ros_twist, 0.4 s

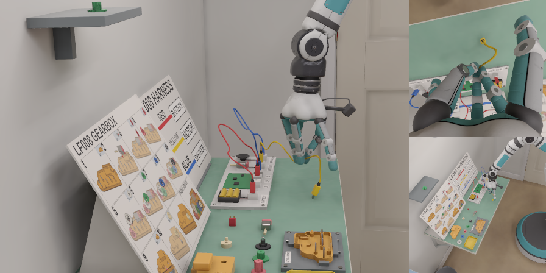R 609 10 92, 9 2 -100, 98 16 9, 0, tips 0 -9 149, 94 -30 143, 5 2 150, -5 4 150, -94 -30 143. Camera 1033 1455 521, -14 -96 -24, -99 15 -4

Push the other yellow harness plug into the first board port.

twist: {linear: {x: -0.003, y: -0.065, z: -0.037}, angular: {x: 0.00, y: 0.00, z: -0.02}}
gripper: {position: 0.000}
thumb: {thumb_x: 0.000, thumb_y: 0.000, thumb_z: 0.000}
index: {index_x: 0.000, index_y: 0.000, index_z: 0.000}
middle: {middle_x: 0.000, middle_y: 0.000, middle_z: 0.000}
ring: {ring_x: 0.000, ring_y: 0.000, ring_z: 0.000}
little: {little_x: 0.000, little_y: 0.000, little_z: 0.000}
